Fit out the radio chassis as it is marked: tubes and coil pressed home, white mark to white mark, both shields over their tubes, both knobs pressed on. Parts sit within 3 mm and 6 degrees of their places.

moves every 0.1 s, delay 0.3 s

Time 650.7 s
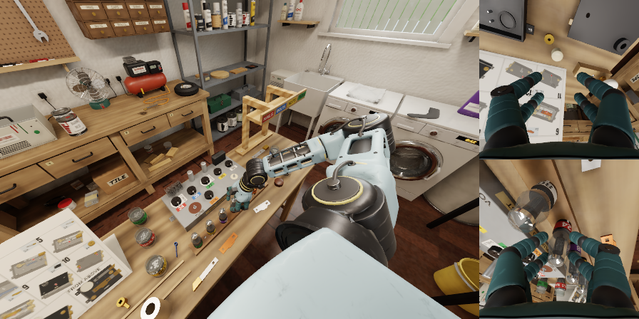C545 R499651337465594504535517408030t519477631i519523631m481523631r481477631e584560329 L356638206468595505457491410050t519533631i519467631m481467631r481533631e410555143

R501500500
Rt500505500i500495500m500495500
Rt500505500i500495500m500495500r500505500
Rt500505500i500495500m500495500r500505500
Rt500505500i500495500m500495500r500505500
Rt500501500i500498500m500499500r500501500
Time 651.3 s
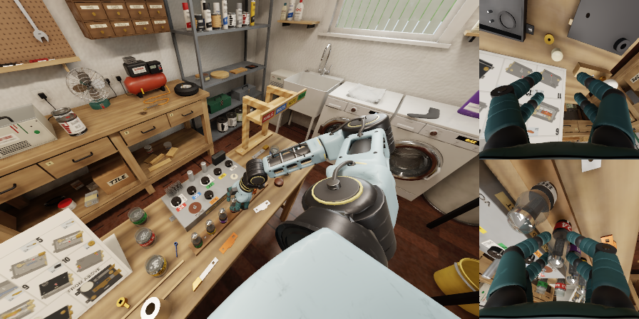C545 R499651337465594504535517408020t519482631i519518631m481518631r481481631e584560329 L356638206468595505457491410050t519533631i519467631m481467631r481533631e410555143

R501498499t500504498i500493497m500493497r500507497
R501488499t500508496i500487494m500487494r500513494
R499474500500501500500t500511495i500483492m500483492r500516493
R492459500500505500500i500485493m500484493
R482450501500510500500m500485494
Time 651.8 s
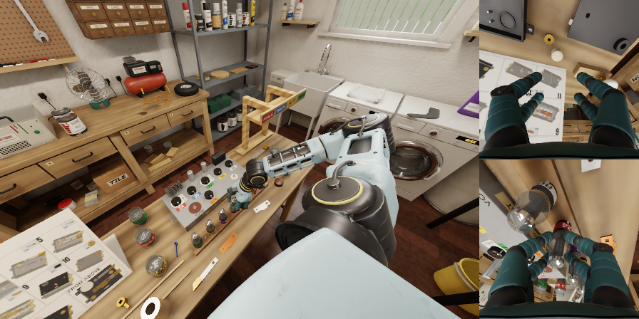C545 R499651337465594504535517408013t519485631i519515631m481515631r481485631e584560329 L356638206468595505457491410050t519533631i519467631m481467631r481533631e410555143

R467451502500514500500i500486494 L501499499
R453459503500516500500
R441471504500517500500
R435481504500518501500
R432490504500519501500e433523527
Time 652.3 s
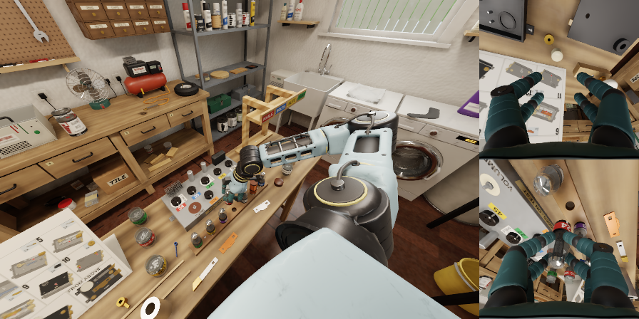C545 R492635338466594508525517405009t519487630i519513630m481513630r481486630e584558329 L356638206468595505457491410050t519533631i519467631m481467631r481533631e410555143

R432497503500519501500e428522521
R432501504501519501500
R432505504501518500500
R433508504501518501500
R436510503501517501500
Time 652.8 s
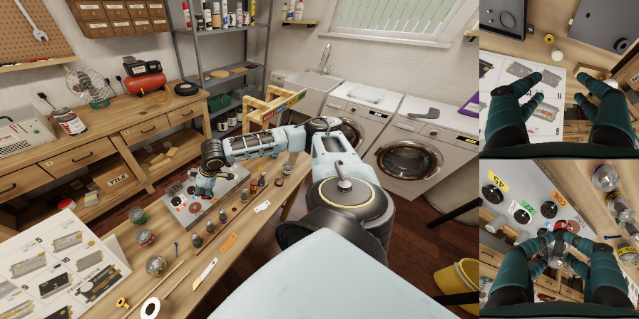C545 R466629340469594515501516401009t519487630i519513630m481513630r481486630e562567339 L356638205468595505457490410050t519533631i519467631m481467631r481533631e410555142

R445509503501513501500
R457507502501508501500
R474507502501504501500
R488507501
R497507501
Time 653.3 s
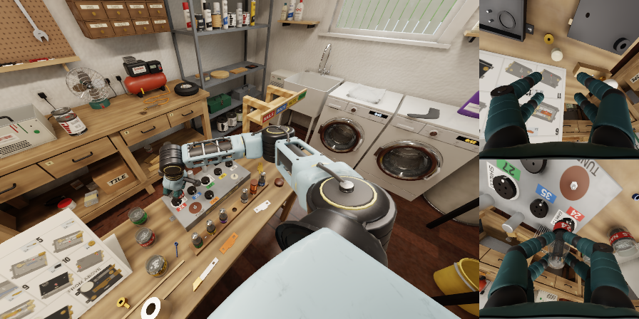C545 R441632342474594523478517404009t519487630i519513630m481513630r481486630e533574340 L356638205468595505457491410050t519533631i519467631m481467631r481533631e411555142

R501505501
R502503500
hold
hold
hold
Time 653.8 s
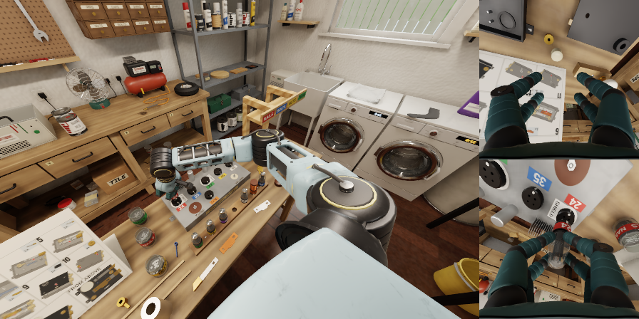C545 R435635342474594524476518405009t519487630i519513630m481513630r481486630e526576338 L356638205468595505457491410050t519533631i519467631m481467631r481533631e411555142

hold
L502499500
R502500501
hold
R502499501
R502499500
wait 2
R502500500498499501500
